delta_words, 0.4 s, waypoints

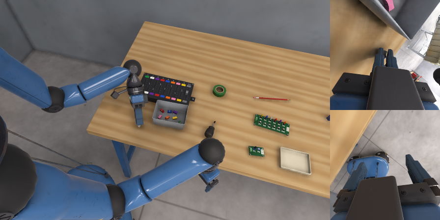R 149 818 262, 0 100 0, 59 0 -81, 94. L -84 837 503, 12 75 -65, 24 -66 -72, 10. Camera 1660, 2 83 56, 100 -3 0

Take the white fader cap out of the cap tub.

L right 0 tipaway 0 open 15
